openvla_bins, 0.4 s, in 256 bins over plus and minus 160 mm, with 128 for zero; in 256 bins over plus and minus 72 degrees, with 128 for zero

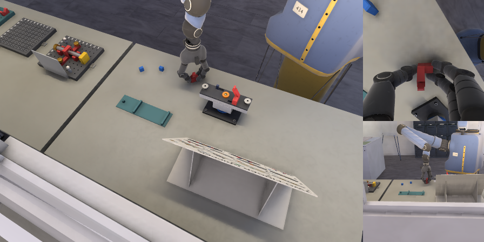R 55 -201 1137, 5 53 85, 93 -33 15, 24, tips 0 -23 176, 15 29 178, -15 17 176. Base. Camera 1746, -6 -52 -85

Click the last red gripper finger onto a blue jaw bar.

131 116 96 128 125 123 15 128 129 128 128 127 127 128 128 128 128 128 128
